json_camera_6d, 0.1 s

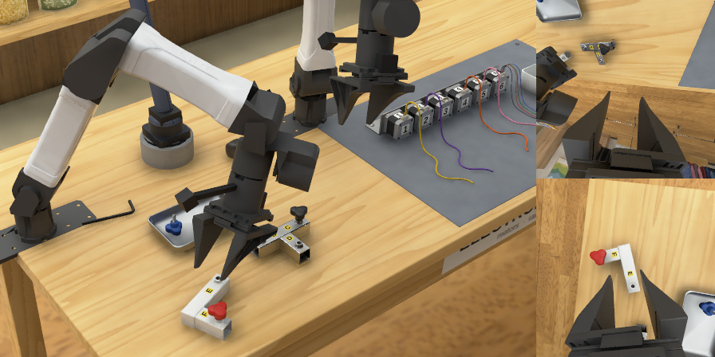R -85 133 1340, -25 93 26, -84 -34 43, 46. L 141 -99 1447, -6 97 24, 92 -4 38, 48. Camera 986, 2 -80 -60
{"right": {"position": [-0.085, 0.133, 1.340], "rotation": [-0.488, 0.111, -0.866, -0.838, -0.339, 0.428], "gripper": 0.046}, "left": {"position": [0.141, -0.099, 1.447], "rotation": [-0.380, -0.244, 0.892, 0.923, -0.037, 0.383], "gripper": 0.048}}

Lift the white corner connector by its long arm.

{"right": {"position": [-0.086, 0.133, 1.340], "rotation": [-0.493, 0.116, -0.863, -0.835, -0.344, 0.430], "gripper": 0.046}, "left": {"position": [0.141, -0.099, 1.447], "rotation": [-0.380, -0.244, 0.892, 0.923, -0.037, 0.383], "gripper": 0.048}}
